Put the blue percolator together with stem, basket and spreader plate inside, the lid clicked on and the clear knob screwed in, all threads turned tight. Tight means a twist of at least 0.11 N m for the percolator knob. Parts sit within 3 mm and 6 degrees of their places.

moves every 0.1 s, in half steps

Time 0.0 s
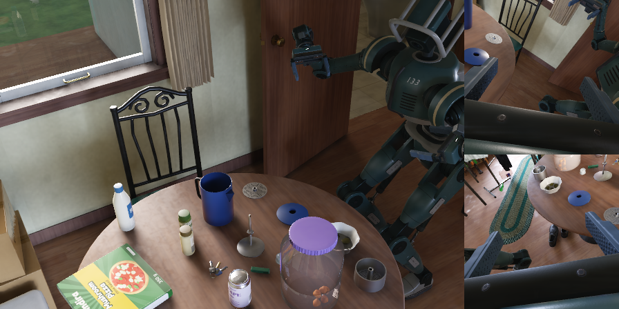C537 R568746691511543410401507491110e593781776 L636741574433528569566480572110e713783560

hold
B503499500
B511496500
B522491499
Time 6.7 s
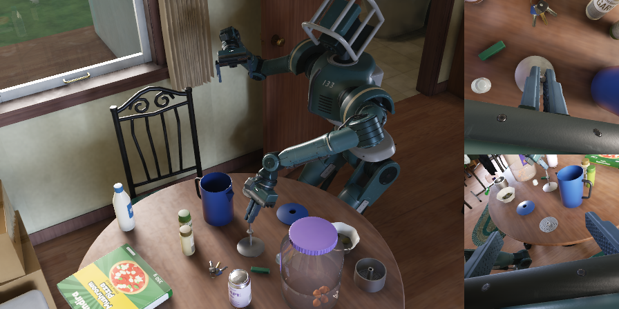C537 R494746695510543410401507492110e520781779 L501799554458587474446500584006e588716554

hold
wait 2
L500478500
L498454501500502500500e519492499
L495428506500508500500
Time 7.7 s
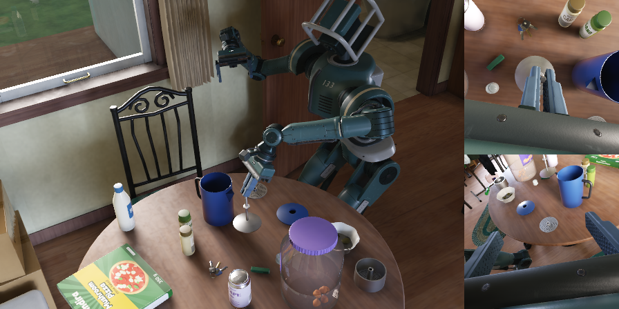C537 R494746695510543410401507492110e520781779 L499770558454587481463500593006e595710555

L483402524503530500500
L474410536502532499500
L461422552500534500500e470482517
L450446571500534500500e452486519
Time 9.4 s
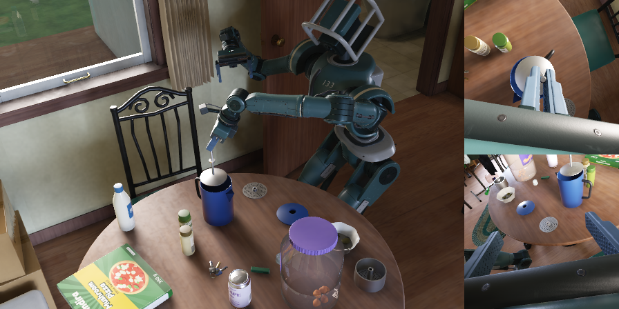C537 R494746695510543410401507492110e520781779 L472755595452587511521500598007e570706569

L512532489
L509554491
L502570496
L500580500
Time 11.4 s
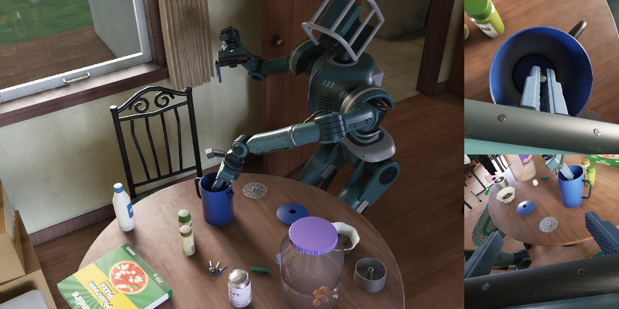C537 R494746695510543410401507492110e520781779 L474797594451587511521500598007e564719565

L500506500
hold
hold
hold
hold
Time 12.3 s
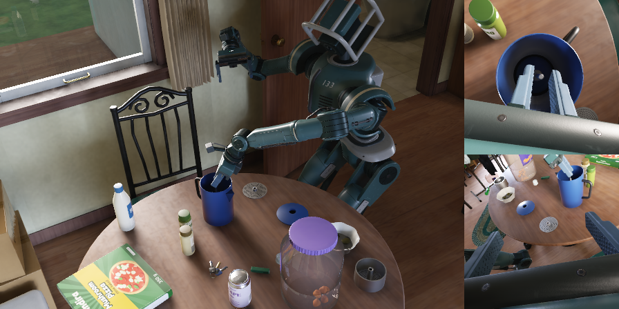C537 R494746695510543410401507492110e520781779 L474789594451587510520500598022e566716565

L544450479500484497500e548470485
L574488462499472498500e566474475
L589512453500466500500
L595518451502466499500
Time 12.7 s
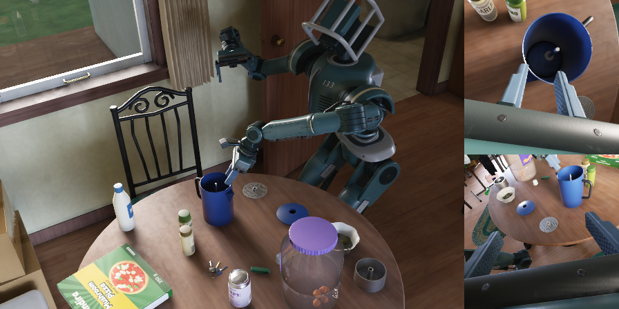C537 R494746694510543410401507492110e520781779 L486783589451587503506500600036e580710561

L597520453500466497500
L598522452499464496500
L597522453500464497500e580516475
L597522450500464497500e585530471
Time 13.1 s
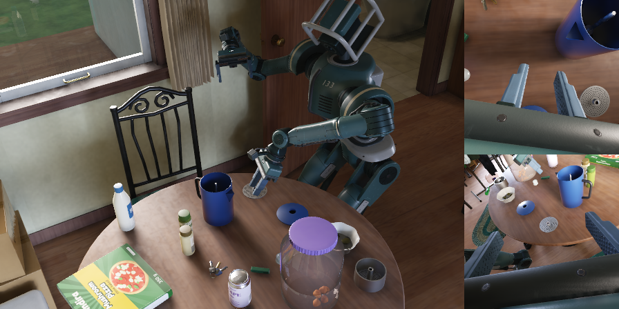C537 R494746695510542410401507492110e520781779 L510788578453588490476498597036e597710555

L598522447499464496500e589542473
L595520447499466496500e594554477
L584520449500470497500
L573516455500472497500
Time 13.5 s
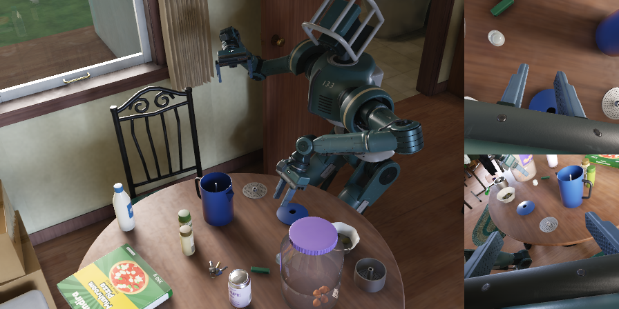C537 R494746695510542410401507492110e520781779 L529792567458588480453497588036e618722550

L564516459499476496500e570586491
L550514467499482496500e543520506
L541510471499484498500e524450520
L538504470499484498500e522434524
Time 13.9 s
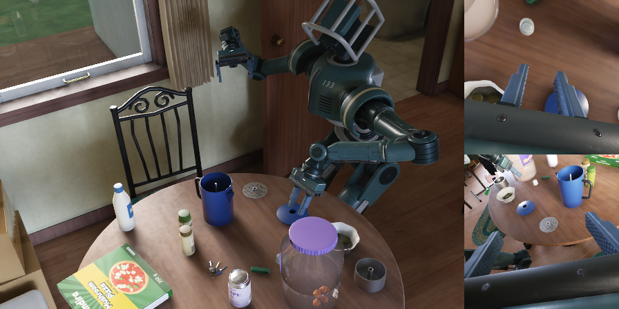C537 R494746694510543410401507492110e520781779 L540795560462589475441498580036e629727551

L537506473499486498500e520454520
L535508473499486498500e518464519
L548510463499480498500e521456526
L569514445500472497500e528444536
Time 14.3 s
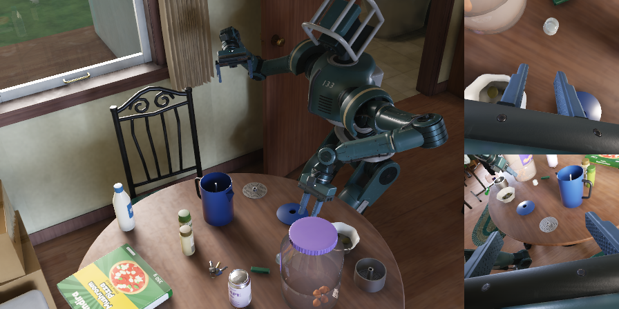C537 R494746694510542410401507492110e520781779 L548797554466589470431498572036e634717556

L581516432502466499500e531448539
L585518427500464500500e527460535
L582520429499466498500e520470528
L582520426500466497500e514478522
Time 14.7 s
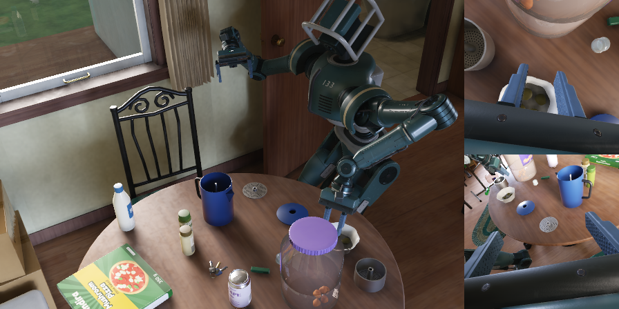C537 R494746695510543410401507492110e520781779 L566802538476590464415498552036e640708563

L581518427500466497500e509486516
L582518426499464498500e507490510
L579518431499466498500
L573518438500468497500
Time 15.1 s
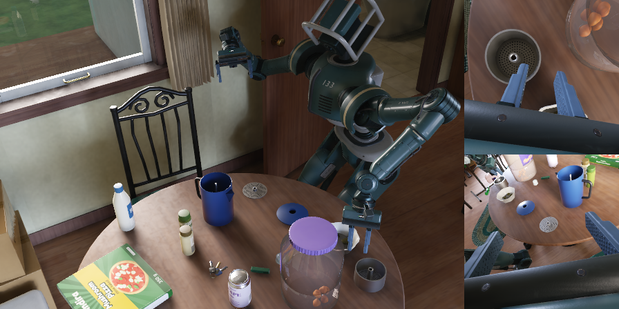C537 R494746695510543410401507492110e520781779 L583807522487590459404499528036e642705566

L560514450500474497500
L540508464500484500500
L520504480500492500500
L508502494
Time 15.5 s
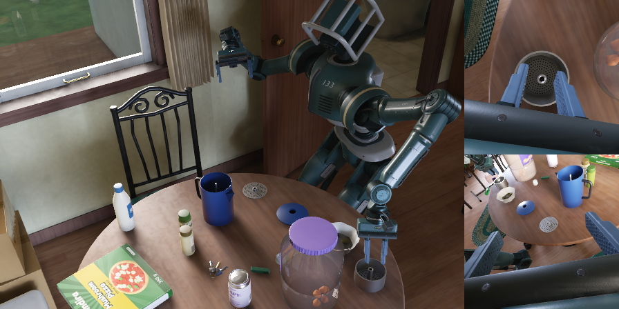C537 R494746695510543410401507492110e520781779 L593809514494591459401500514036e642706566

hold
L500500500
hold
L495506506
L487514517
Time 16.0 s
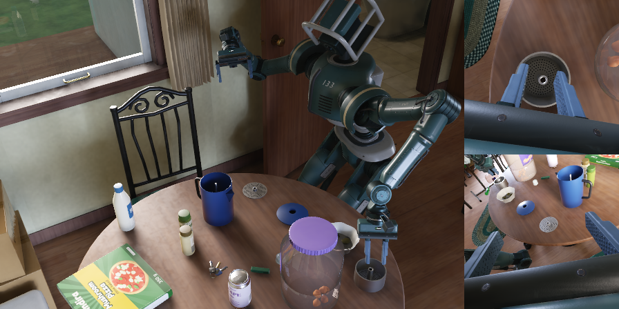C537 R494746695510543410401507492110e520781779 L592810514494591459401500514036e642706565

L487528517
L494544509
L499550506
L500544500
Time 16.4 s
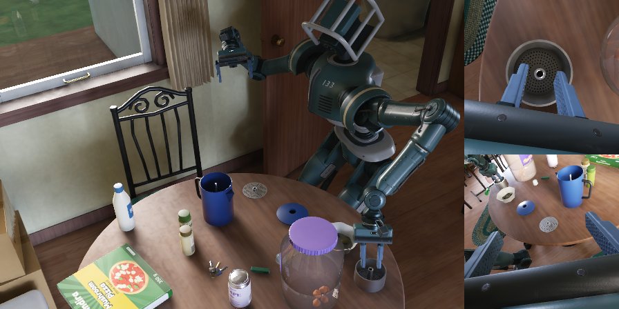C537 R494746695510543410401507492110e520781779 L591817517494591459401500514036e641712561

L502536499
L502526499
L500516500
L498506501
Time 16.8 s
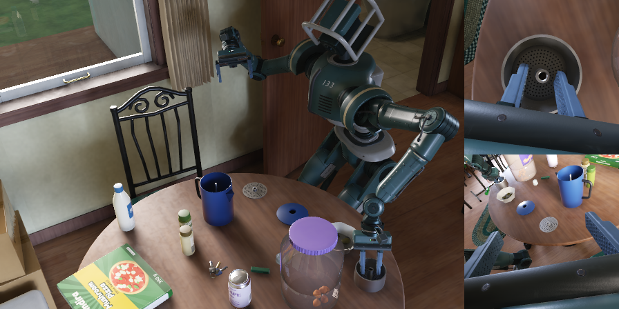C537 R494746695510543410401507492110e520781779 L591824517494591459401500514036e640717559

hold
L500500500500500500464
hold
hold
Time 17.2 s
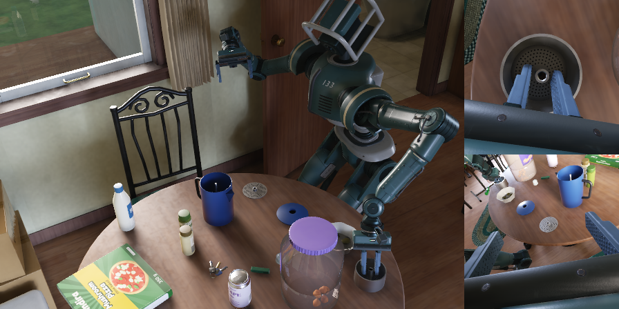C537 R494746695510543410401507492110e520781779 L591824517494591459401500514022e640717559

hold
hold
hold
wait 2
L500478500
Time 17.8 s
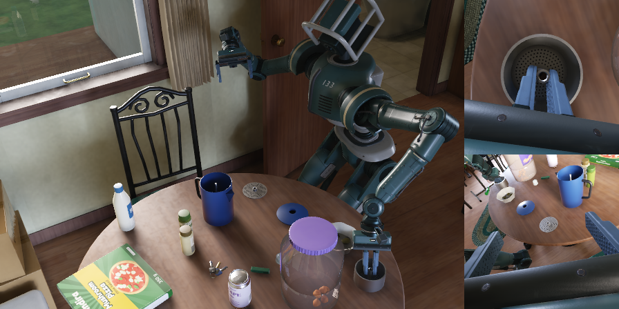C537 R494746695510543410401507492110e520781779 L590824517493591459401499514015e640717559

L498452504
L490428517500508500500e504444534
L484414529500516500500e504432546
L479408540500520500500
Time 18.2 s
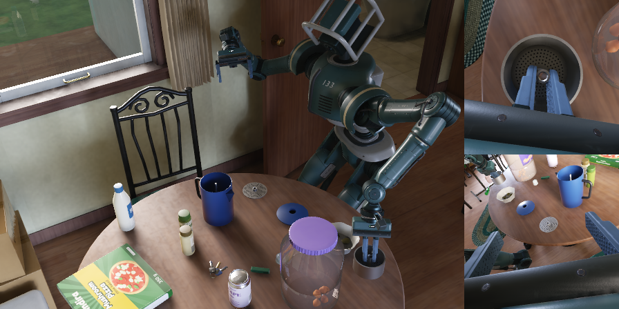C537 R494746694510543410401507492110e520781779 L589810520491591459402500520015e642706566

L477408546502524499500
L472410550502526499500e530458562
L467412553503526500500e555494552
L458422558503526500500e566530527
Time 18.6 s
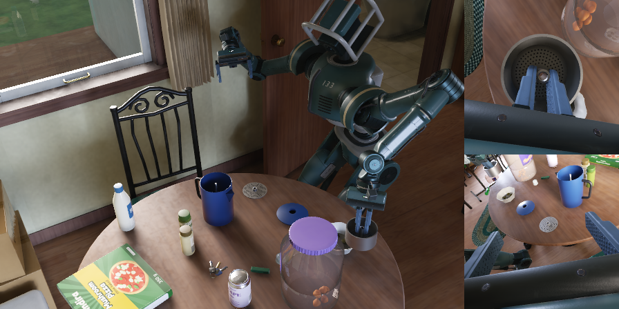C537 R494746695510543410401507492110e520781779 L583789531484591461408500538015e649697579

L444434560503528500500e556554496
L430452560503530500500e523554471
L418466561503530500500e489536457
L410480560501528502500
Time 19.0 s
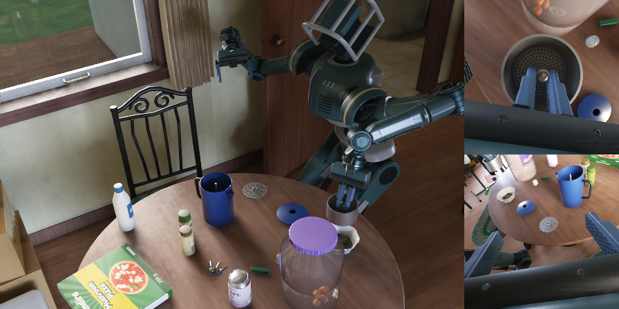C537 R494746694510543410401507492110e520781779 L569777544476591466419500558015e654707574

L405494560500528500500
L404500559500526500500e425522433
L406502558501526502500e417522439
L411502554501524502500e415516450
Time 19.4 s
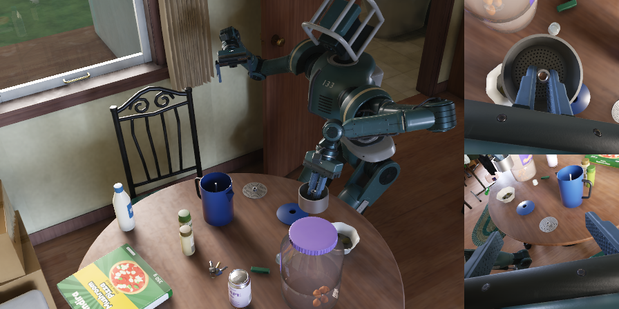C537 R494746695510543410401507492110e520781779 L549776557470591471432500573015e638711560

L414500552501522502500e413484474
L411500551501524502500e407456498
L406500558501526502500
L402500558500528503500
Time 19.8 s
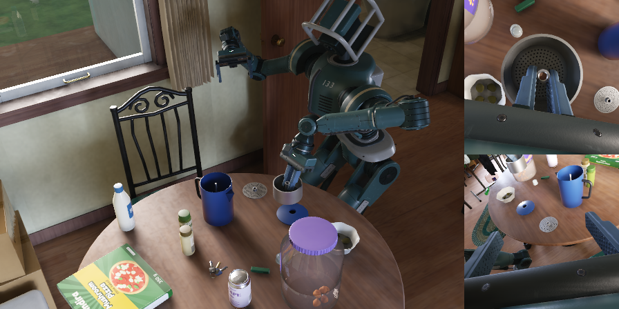C537 R494746695510543410401507492110e520781779 L531776569466591477445500584015e617704558

L399500555500528503500
L396500547501528502500
L394500537501528502500e407504510
L395500526502526503500e416526499
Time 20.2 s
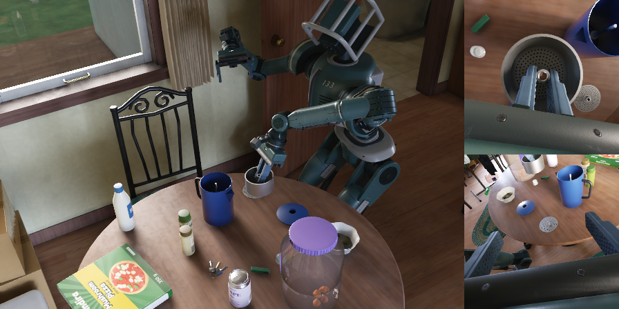C537 R494746695510543410401507492110e520781779 L509776579462591485463500593015e595700562

L402500514502524503500e425538495
L419500507501520502500e440530499
L441500500500514503500
L467498499500508503500
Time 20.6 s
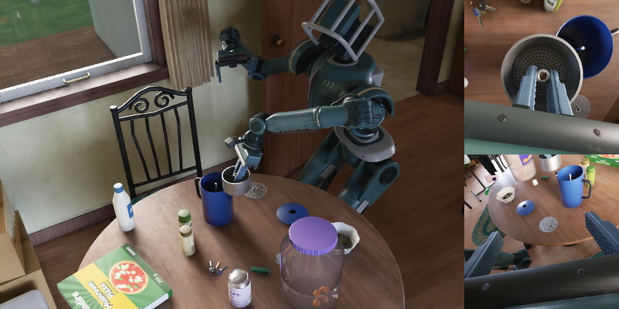C537 R494746695510543410401507492110e520781779 L493776580460591491476499597015e581706562

hold
hold
L497498502
L485500513
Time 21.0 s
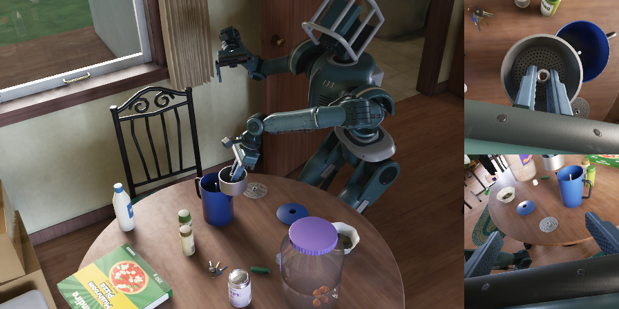C537 R494746695510543410401507492110e520781779 L490776580459591492478499598015e580706563

L471502525
L456502539498502501500e452512519
L446502548e444520521
L448506547e443534516
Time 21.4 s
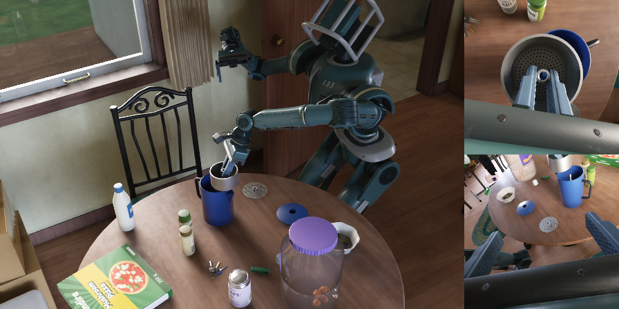C537 R494746694510543410401507492110e520781779 L481777588459591491479500598015e570708567

L454510543e450556502
L473520524e467556492
L489526508e484538492
L497526502
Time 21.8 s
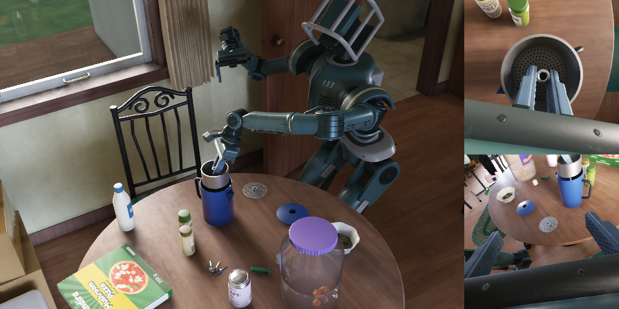C537 R494746694510543410401507492110e520781779 L475780594458590491479500598015e563718567

L500526500
L502526499
L500524500
L501522502
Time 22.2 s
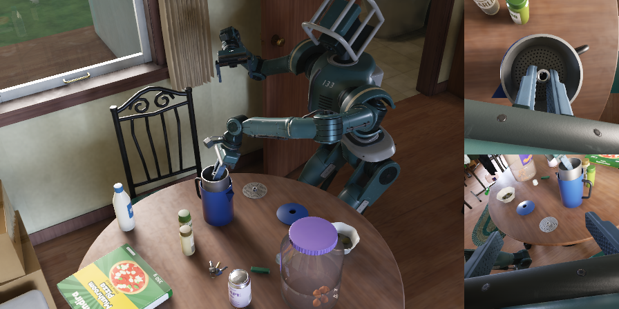C537 R494746695510543410401507492110e520781779 L474786594458590491479500598015e562720566

L501518502
L500512500
hold
hold
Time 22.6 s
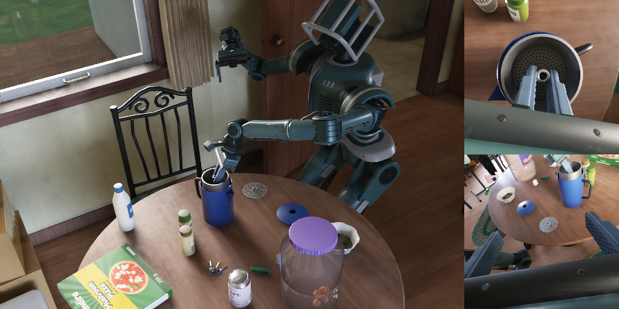C537 R494746695510543410401507492110e520781779 L474789594458590491479500598015e561721566

hold
R500504500 L500504500e500510497
R500518500e500518500 L500516500e500522497
R500534500e500534500 L502534499e500534500
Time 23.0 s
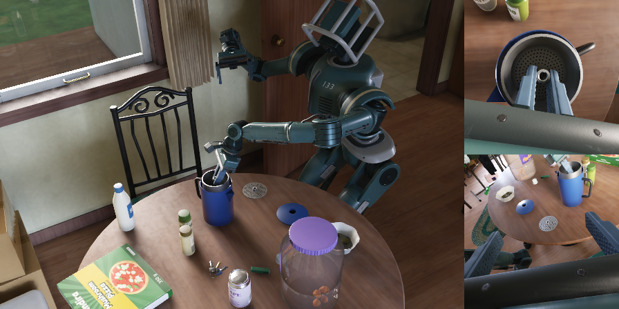C537 R494749695510543410401507492110e520783779 L474791594458590491479500598015e561724566

R500544500e502544499 L500544500e500542500
R500546500e503544500 L500546500e498542501
R500544500e501542502 L500542500e498542501
R500532500e494534499 L500530500e500538500
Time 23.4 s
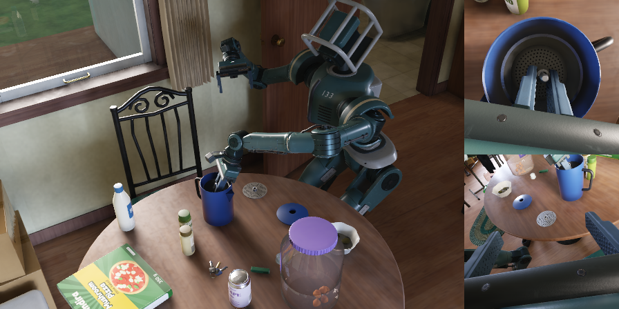C537 R494759694510543410401507492110e521792779 L474801594458590491479500598015e561733566

R500514500e494518499 L500514500e500522500
R500502500
hold
hold
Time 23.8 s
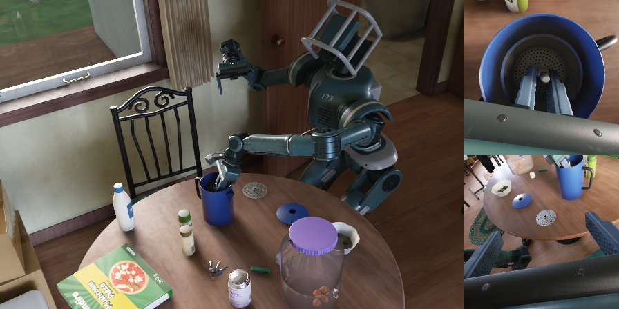C537 R494760694510543410401507492110e520795779 L474802594458590491479500598015e561736566

hold
hold
L503502500500500500515
hold
hold
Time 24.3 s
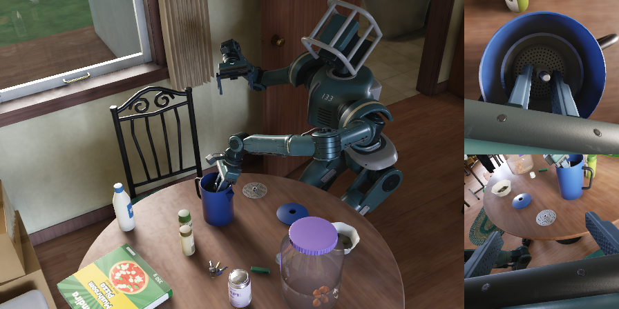C537 R494760694510543410401507492110e520795779 L475802594458590491479500598029e562736566

hold
hold
hold
R504514482505498507460 L500478500
R509532461511496512460 L500452500
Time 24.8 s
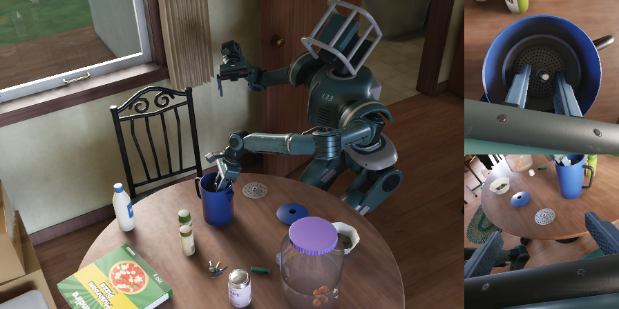C537 R495761693510544411400505492109e520795779 L475801594458590491479500598030e562735566

R514550443517498510460 L500426500
R516560430522502506460 L503414498500500500525e514472502
R516566422525510497460 L527426486497504500500e532478487
R517566421526518491460 L554452469494508499500e555484470
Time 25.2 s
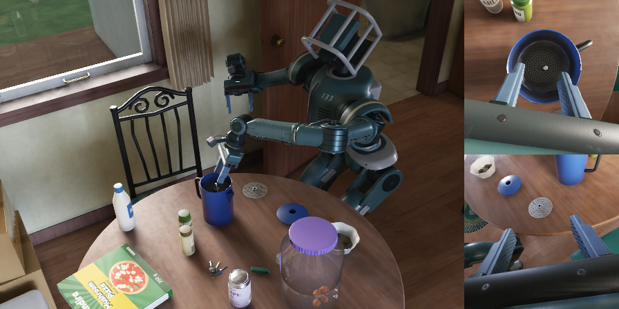C537 R498776676506560420400505496069e514794772 L479783592458590490481502598049e566729565

R519568420526522489467 L576478455490512500500e575496456
R516568420525524490500e464510425 L588496447487514499500e589496456
R516566420523526491500 L592506446490514500500e597498460
R517566421521528492500 L593506448490514500500e601512462
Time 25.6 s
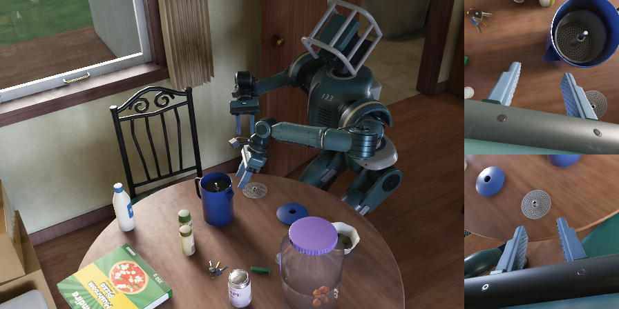C537 R502790659497573432402511516040e506796757 L498782581456589488491509599055e585728556

R516566422520530493500 L593506448489514498500e599532463
R514566421519530496500 L592506446489514498500
R514564421518530497500 L592506446489514498500
R514562423514530500500 L593506448489514498500
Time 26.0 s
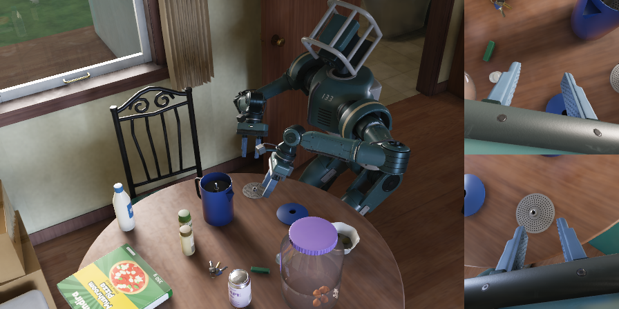C537 R505805641486583445409510539040e503799736 L518783570455588485502518598055e608737549

R514560426515528504500 L590506450490514500500
R513556432513522508500 L579506456490512500500
R509542447510512507500 L559504465492510499500
R504526468506504505500 L538502478
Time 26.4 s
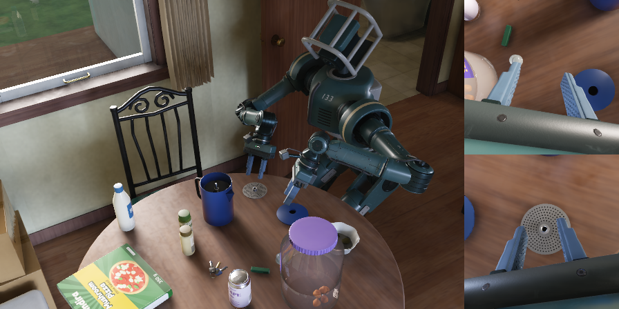C537 R507816628475586456414501552040e505800719 L533784562453586483510524596055e627754548

R501514484503502505500 L519500489499502498500
hold
L499500498499500498500
hold
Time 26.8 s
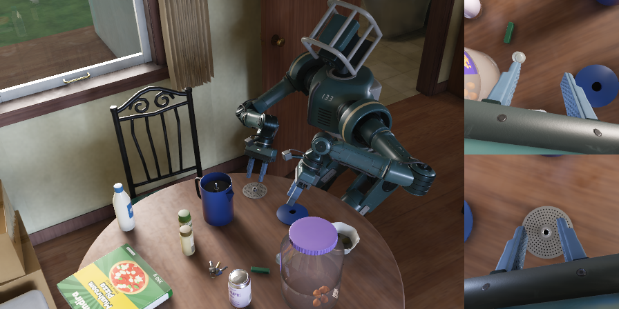C537 R507817627473586457415499552040e505800716 L535784561453587483511525596055e629757548

R501502502
R500518503
R498534504
R498544504
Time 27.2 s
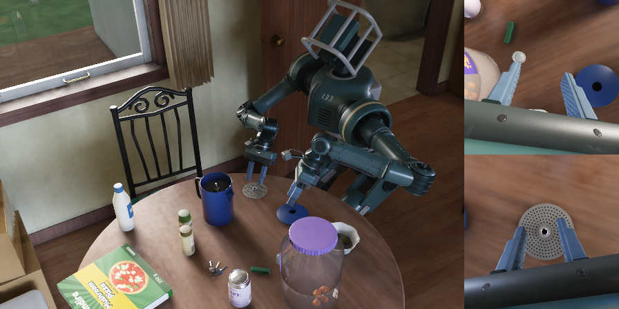C537 R507822627473586457415500552040e506802718 L535784561453587483511525596055e628757548

R498544501
R500534500
R500524500
R500514500
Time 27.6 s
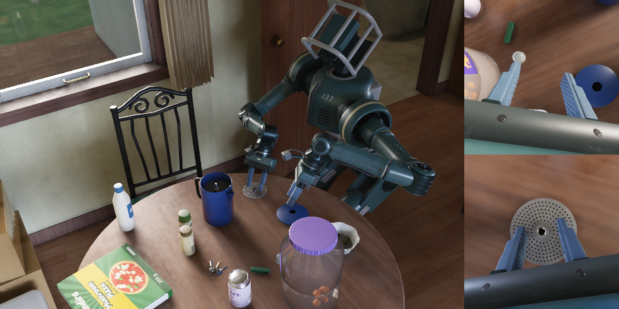C537 R507829627473586457415499552040e508805720 L535784561453587483511525596055e628757548

hold
hold
R500498500499500498460
hold
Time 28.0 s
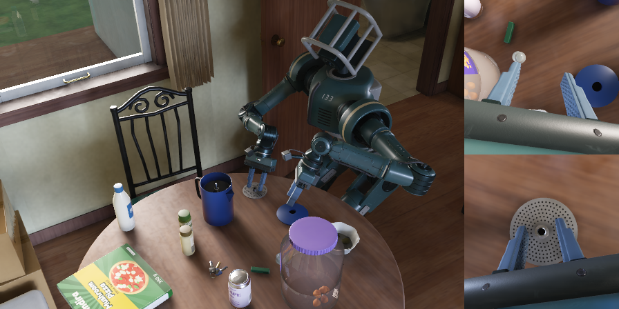C537 R507829627474586456415500552032e508805721 L535784561453587483511525596055e628757548

R500500500500500500500
hold
hold
hold
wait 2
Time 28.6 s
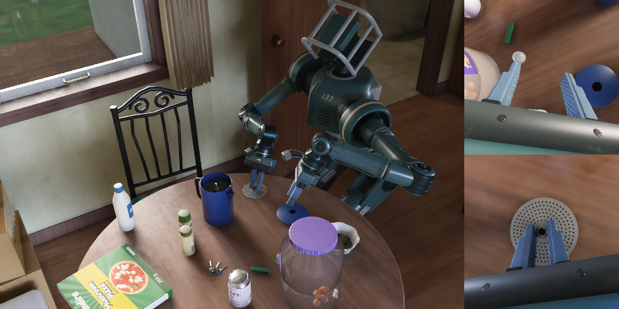C537 R507829627474586457415500552015e508805721 L535784561453587483511525596055e628757548

R498480501
R496456501
R483434500
R468424501e483466483
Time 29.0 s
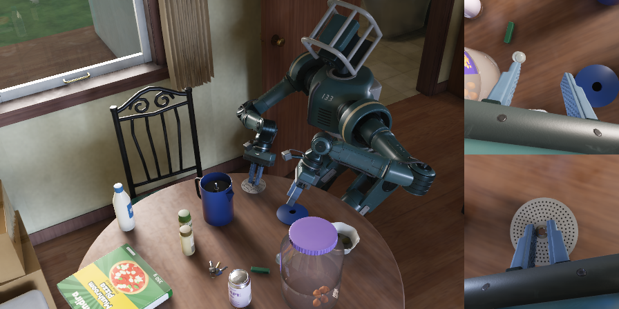C537 R505821627473586456415500552015e505801719 L535784561453587483511525596055e628757548

R456418500500502500500
R446418500500504500500
R440418499
R440418499500502500500
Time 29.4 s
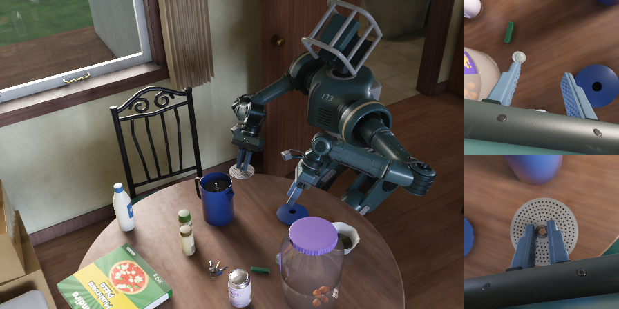C537 R494802627473586457416500553015e501791716 L535784561453587483511525596055e628757548

R440418499501502502500
R440420499501504502500
R437422494
R433428486498502501500
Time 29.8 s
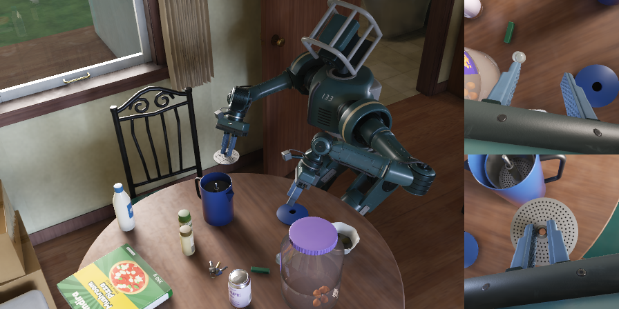C537 R480785627472586458417500555015e497778712 L535784561453587483511525596055e628757548

R433450469498504501500
R436474452
R444498442
R458514444500502503500
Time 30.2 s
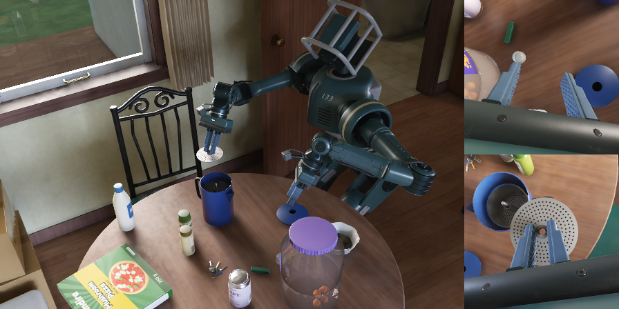C537 R466778618472586458418500557015e498768703 L535784561453587483511525596055e628757548

R473520455
R482518468498502501500
R490512483
hold
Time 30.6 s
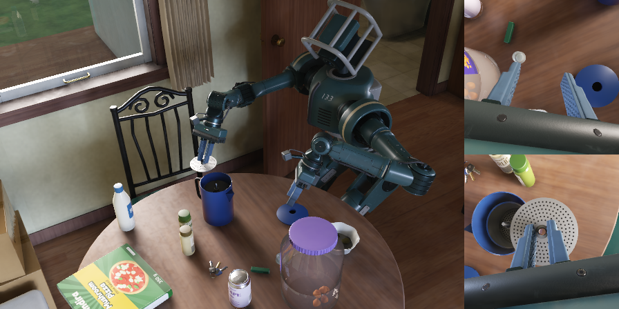C537 R462781611471586458418500558015e500766697 L535784561453587483511525596055e628757548

hold
hold
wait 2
R513500483
R526502464502500499500e517494466
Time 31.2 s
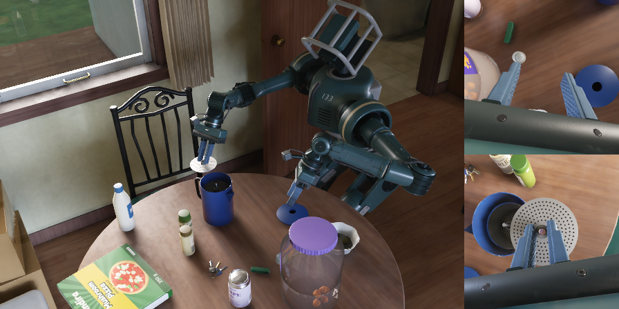C537 R463781609471586458418500558015e501766696 L535784561453587483511525596055e628757548

R539502445e527490451 L502500499
R543502440e530488449
R537508449
R526516461
